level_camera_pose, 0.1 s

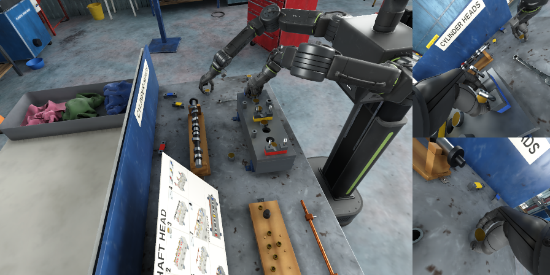R -59 749 1056, 0 100 0, -100 0 -8, 27, tips 13 19 105, 20 58 105, 5 58 105, -8 33 56, -18 32 50. L 162 637 841, 0 100 0, 99 0 15, 23, tips 13 -21 105, 20 -56 105, 5 -57 105, -8 -36 47, -18 -35 42. Base. Camera 773, -6 73 68, 100 9 0
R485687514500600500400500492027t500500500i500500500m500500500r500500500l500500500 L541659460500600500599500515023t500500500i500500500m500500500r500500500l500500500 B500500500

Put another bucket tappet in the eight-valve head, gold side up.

R485687514500600500400500492012t499499500i500496501m500501500 L540659460500600500599500515009t502481495i499509497m500509497
